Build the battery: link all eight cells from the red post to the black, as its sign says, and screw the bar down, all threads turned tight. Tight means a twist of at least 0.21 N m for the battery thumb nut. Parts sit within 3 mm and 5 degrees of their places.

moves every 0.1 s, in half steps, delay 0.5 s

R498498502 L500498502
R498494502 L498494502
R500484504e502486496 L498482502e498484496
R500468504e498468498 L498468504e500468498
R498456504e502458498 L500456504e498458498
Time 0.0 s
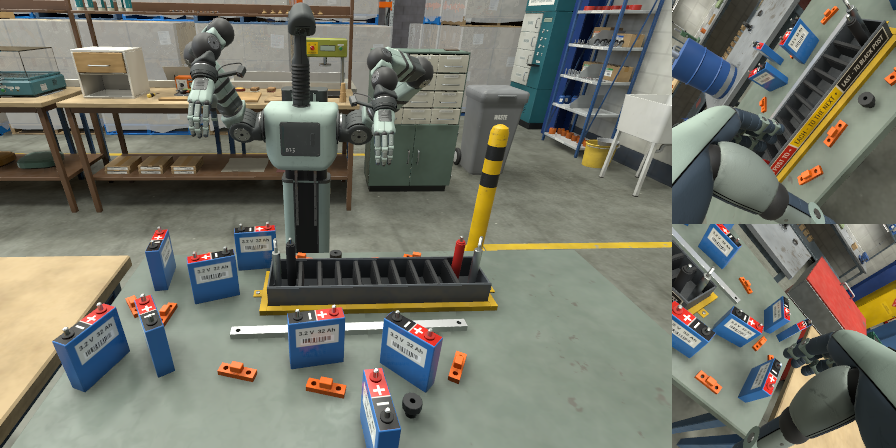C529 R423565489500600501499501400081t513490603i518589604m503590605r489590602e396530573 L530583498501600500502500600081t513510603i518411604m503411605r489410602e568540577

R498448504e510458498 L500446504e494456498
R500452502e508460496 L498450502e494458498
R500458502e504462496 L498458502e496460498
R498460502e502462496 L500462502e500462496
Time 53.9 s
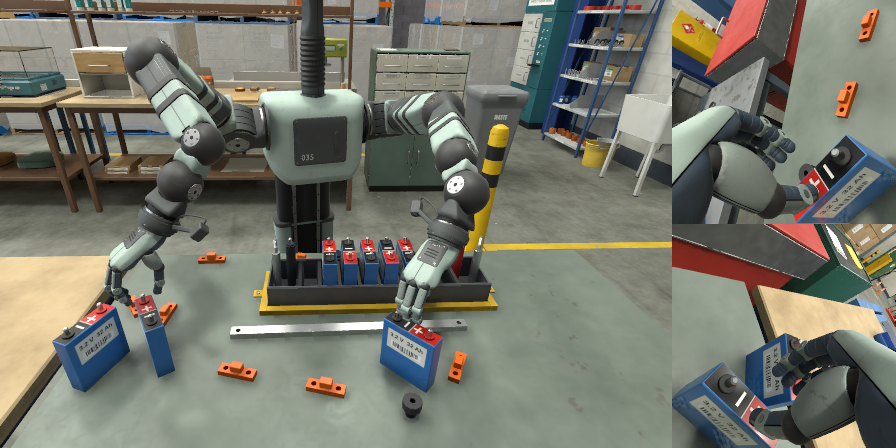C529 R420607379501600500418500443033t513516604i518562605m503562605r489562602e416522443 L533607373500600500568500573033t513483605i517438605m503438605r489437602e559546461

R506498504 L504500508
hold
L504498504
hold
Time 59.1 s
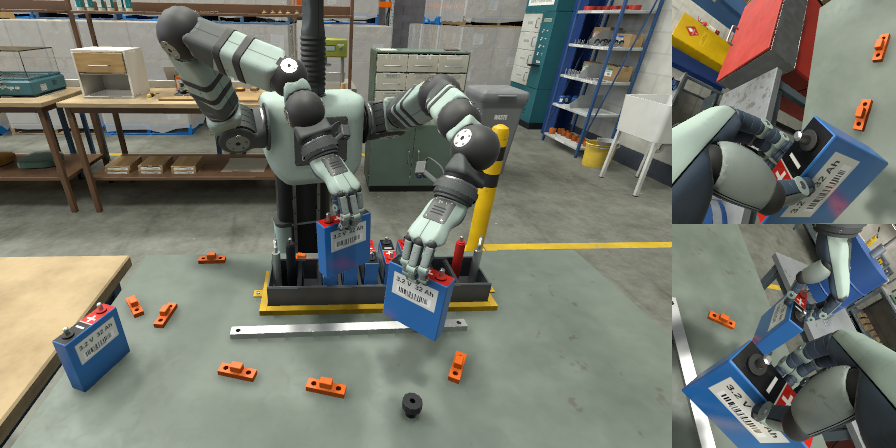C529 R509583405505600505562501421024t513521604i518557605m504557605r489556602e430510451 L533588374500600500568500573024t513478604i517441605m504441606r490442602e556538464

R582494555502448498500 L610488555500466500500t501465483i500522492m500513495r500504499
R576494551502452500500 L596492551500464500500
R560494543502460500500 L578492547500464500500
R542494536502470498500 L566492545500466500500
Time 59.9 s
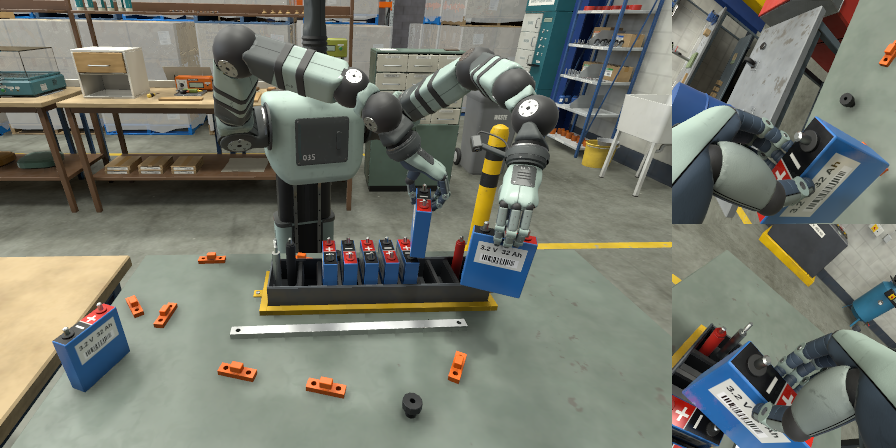C529 R548583427501599511599501489024t513521604i518557605m504557605r490557602e456518446 L573582390500600500535500594024t513478604i519441605m503441606r490441602e580526484

R494560502 L504494516500486500500
R496560502 L498492510500492500500
R496542502 L496494506
R496520504
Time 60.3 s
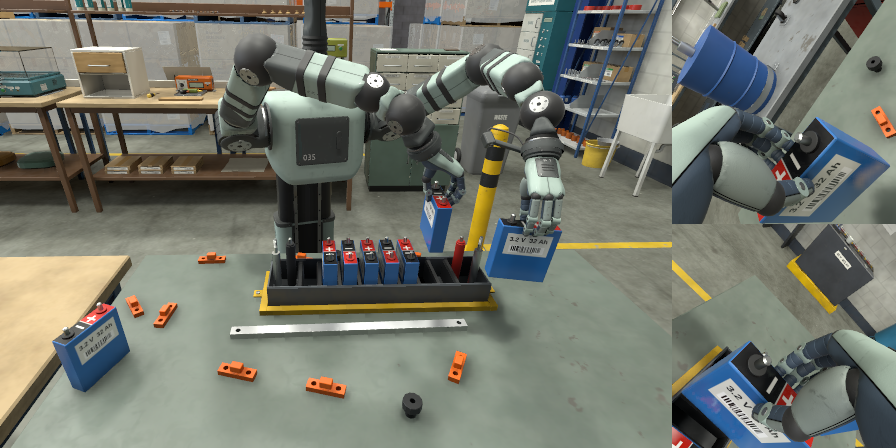C529 R556585432499599512600500505024t513521604i518557605m504557605r490557602e464522446 L586581400500600500506500600024t512478604i519442605m503441606r490441602e589524495

R496504504
hold
hold
hold
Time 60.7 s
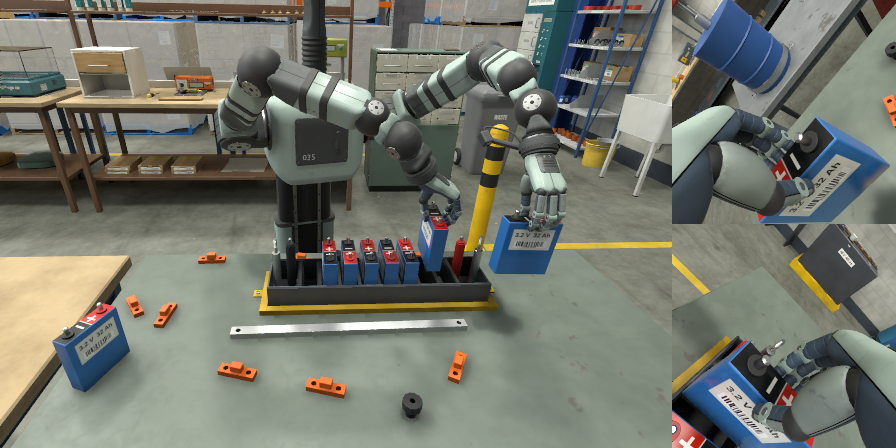C529 R555597431499599512600500505024t513521604i518557605m504557605r490557602e465526443 L588582402500600500496500600024t512478604i519442605m503441606r490441602e589523497

hold
hold
R494492504 L494492504
R490492504 L492490504
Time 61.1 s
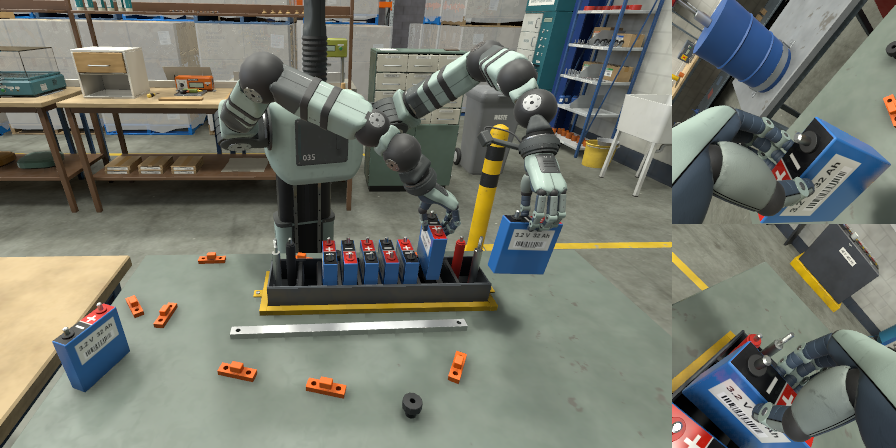C529 R555601432499599512600500505024t513521604i518557605m504557605r490557602e466528442 L588582402500600500496500600024t512478604i519442605m503441606r490441602e589523497

L490490504
hold
hold
hold
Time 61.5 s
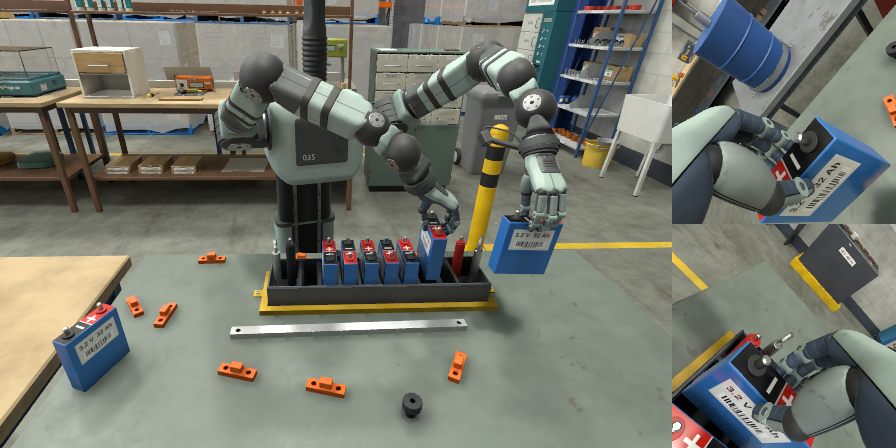C529 R555601431499599512600500505024t513521604i518557605m504557605r490557602e466528442 L588582402500600500496500600024t512478604i519442605m503441606r490441602e589523497

R494502502504496500500
R490508502508494500500 Lt503464483m500514494
R492510498
R496508496
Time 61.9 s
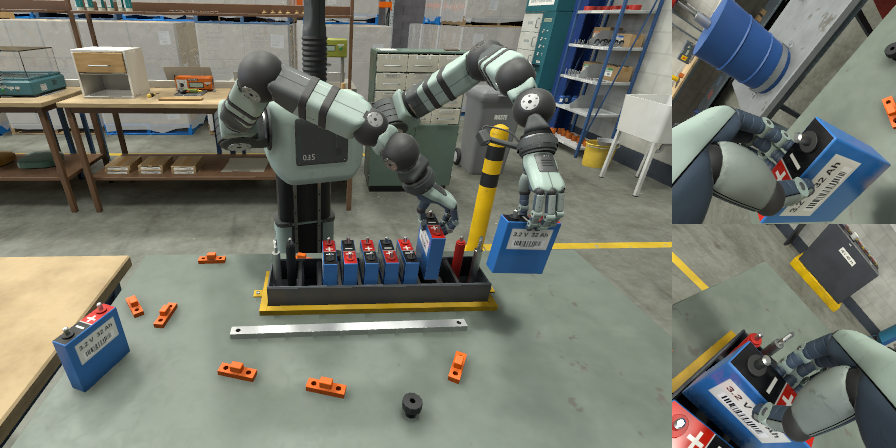C529 R554601432499599512600500505024t513521604i518557605m504557605r490557602e465527442 L587581402500600500496500600024t512478604i519442605m503441606r490441602e589523497

R498506496498500498500
R498506498496500498500
R496510508490500500500
R494514516486500500500e506502502
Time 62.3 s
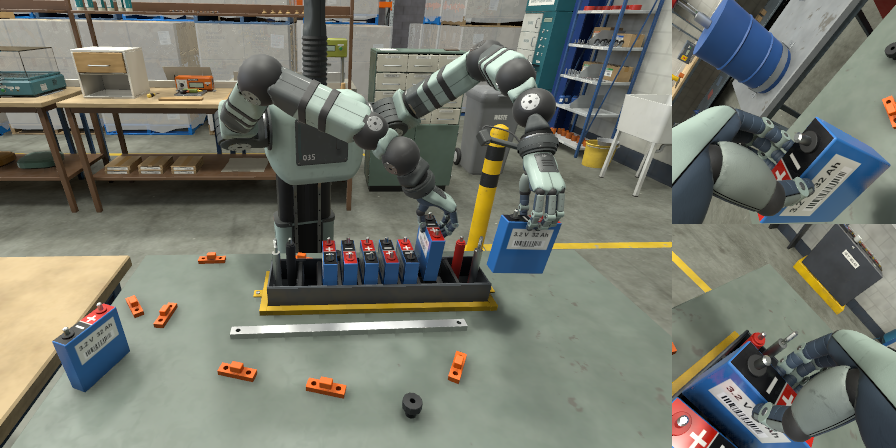C529 R554602432498599515600500508024t513521604i518557605m504557605r490557602e465529441 L587581402500600500496500600024t512478604i519442605m503441606r490441602e589523497

R494520518488500498500e506506498
R494526518490500498500
R496530514492500500500
R496530510
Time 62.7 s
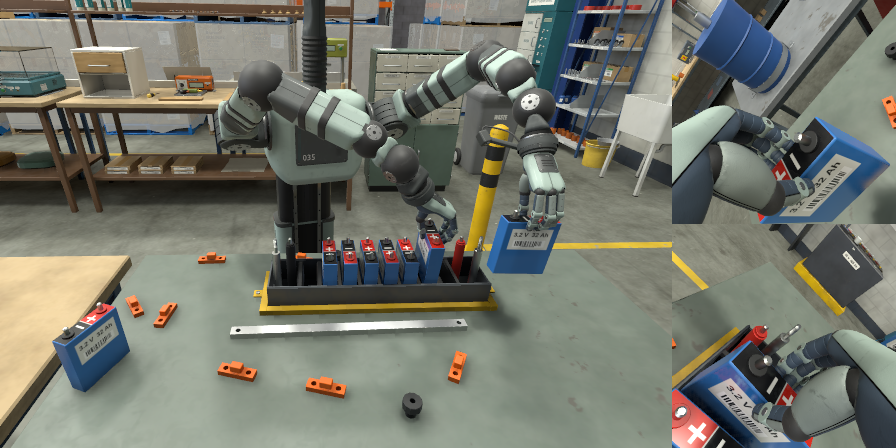C529 R554605430499599515600500508024t513521604i518557605m504557605r490557602e466531440 L587581402500600500496500600024t512478604i519442605m503442605r490441602e589523497

R496522506
R496514504
R496504504 L496492504
hold
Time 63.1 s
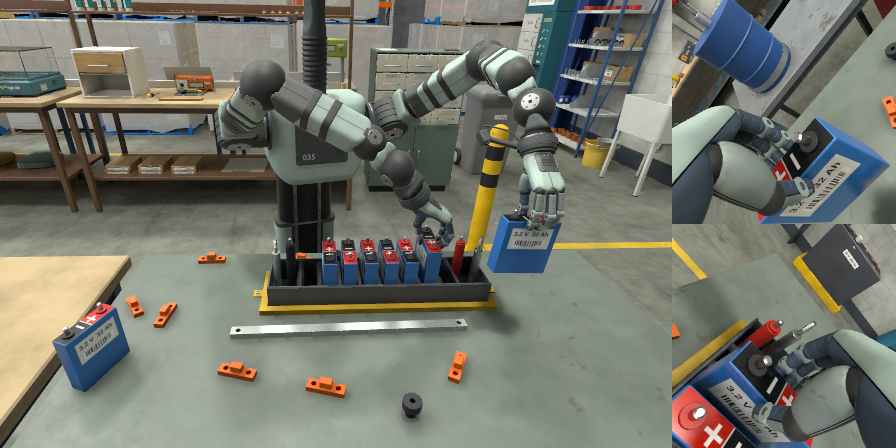C529 R554611433499600506600500508024t513521604i518557605m504557605r490557602e466531441 L587581402500600500496500600024t512478604i519442605m503442605r490441602e589523497

hold
hold
R496498502t499520494i499489497m500495499r500497499
Rt499500500i500499500m500499500r500499500
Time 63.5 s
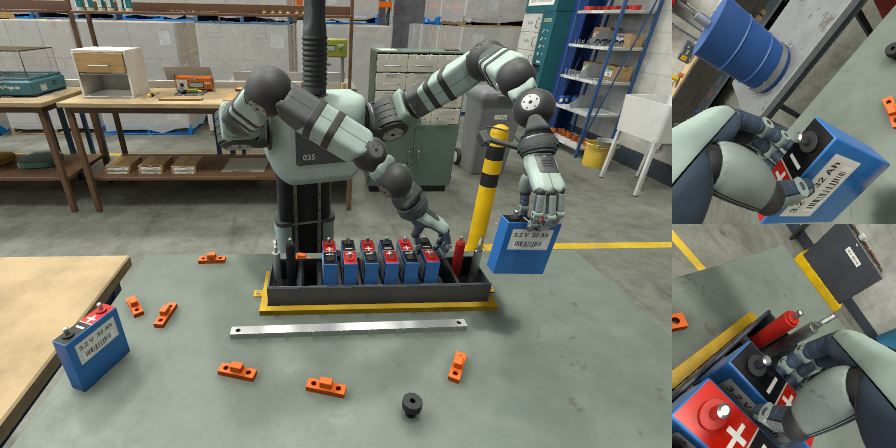C529 R554618434499600504600501508024t513521604i518557605m504557605r490557602e468534440 L587581402500600500496500600024t512478604i519442605m503442605r490441602e589523497

R496498502t500499500i500501500m500501500r500501500
hold
Rt500500499i500501500m500501500r500501500
R494496502i500501500m500501500r500502500
R494482502t500496500i500505500m500505500r500505500 L496490502
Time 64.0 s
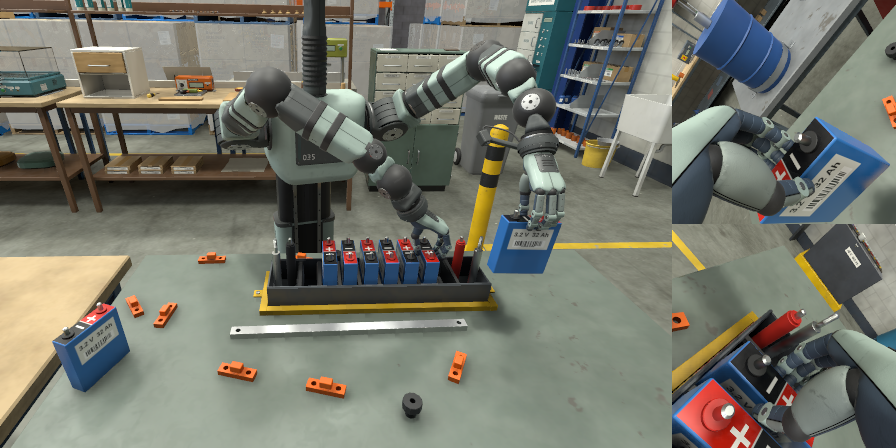C529 R554618434499600504600500508026t513519605i518557605m504557605r489557602e468534440 L587581402500600500496500600024t512478604i519442605m503442605r490441602e589523497

R496462504t499496500i500504500r500504500 L496486504
R496438504i500502500m500503500 L494480504
R492422502t499499500m499500500 L494478504
R474432494498502498500t500501500m500499500 L492482504
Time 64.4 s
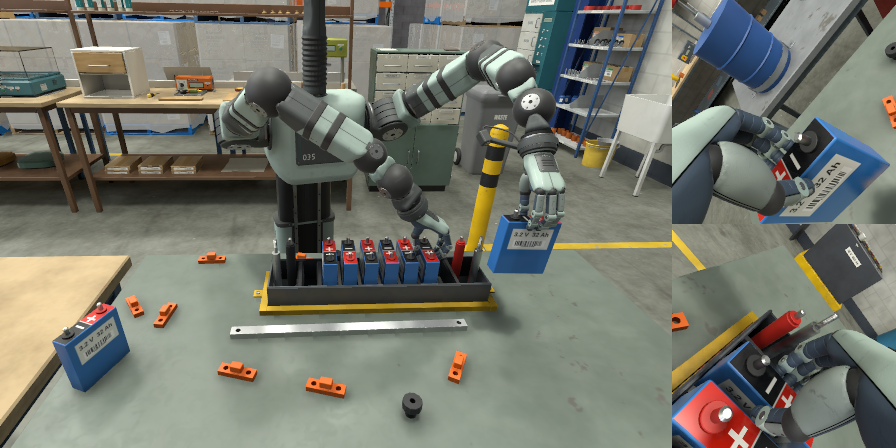C529 R554618434499600504600501508028t513518604i518559606m504559605r489558602e469534440 L587581402500600500496500600024t512478604i519442605m503442605r490441602e589523497

R450454486498504498500t500502500 L486488506500504500500
R422478475500506500500 L462492510500516500500
R400492465500508500500e418488483 L436492517500528500500
R388498461500508500500e408494485 L410492527500538502500
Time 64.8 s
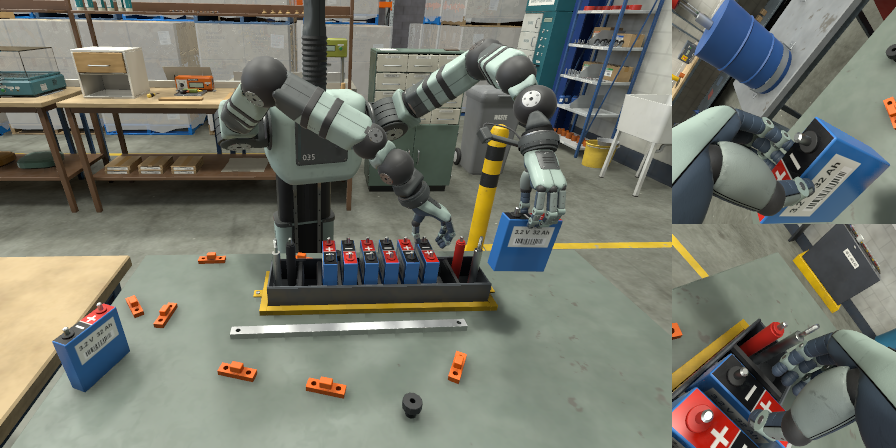C529 R554608434499600504600500508036t513515604i518563606m504563605r489562602e467529442 L587579402500600500496500600024t512478604i519442605m503442605r490441602e588522497

R382498461500508500500e408494493 L390492533500548504500
R384498463500508500500e410496499 L382494535502552504500
R386498463498508500500e412500505 L382494535502552504500
R388500461498508502500e414504511 L384496533502552504500m501514493r499504500
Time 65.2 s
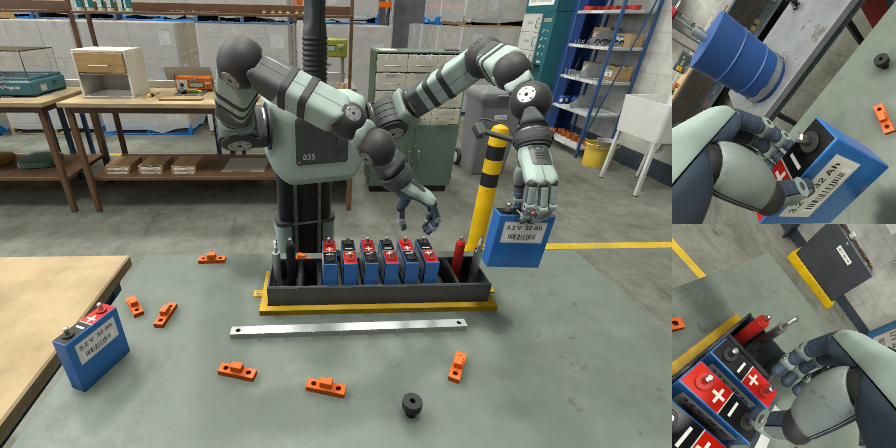C529 R542600429500600503600500504033t513516604i518562606m504562605r489562602e456522442 L582578404500600500505500600024t512478604i519442605m503442605r490441602e588521498

R388498459500508502500 L382496531502552504500
R386498461500508500500 L382494531502552504500
R386498461500508500500 L382494533502552504500r500505499
R388498461500510500500 L384494535504552502500
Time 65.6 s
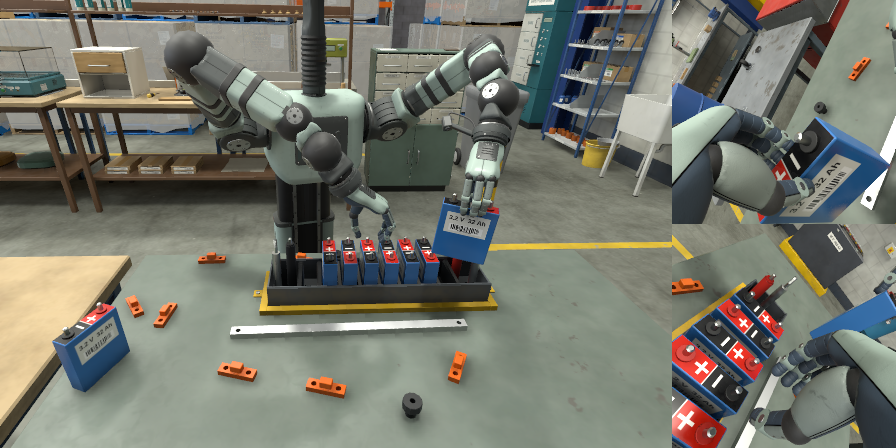C529 R516600420501600503600499498033t513517604i518562606m504562605r489562602e434520441 L559578410497600501540500592024t512478604i519442605m503442605r490441602e588520500

R388498461498510502500 L384494535504552502500
R388498461498508502500 L384494533504552502500
R390498463500508500500 L386496533504550502500
R390498461500508500500e454522520 L392494531502548502500
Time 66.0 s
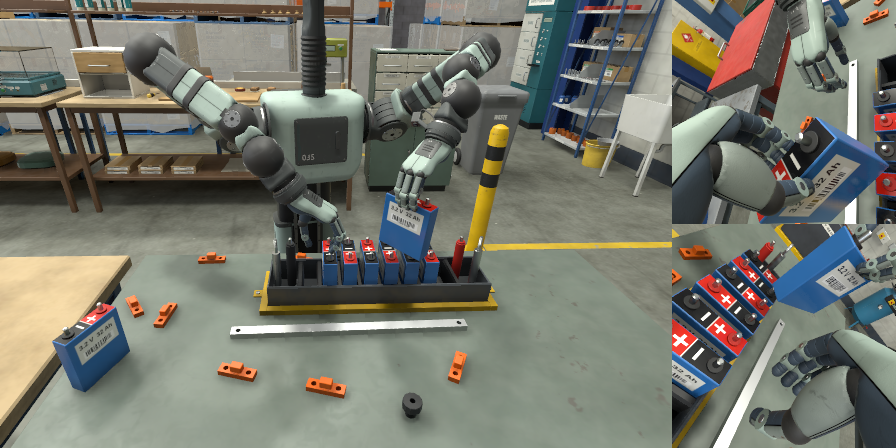C529 R491600410501600503600500491033t513517604i518562606m504562605r489562602e414521445 L533578417496600505573500569024t512478604i519442605m503442605r489441602e584519495

R390498461498508502500 L404496529502544502500
R390498463498510502500 L432498523502532502500
R392498463500510502500 L462504514502518500500
R394502463500508502500 L486524508502508500500
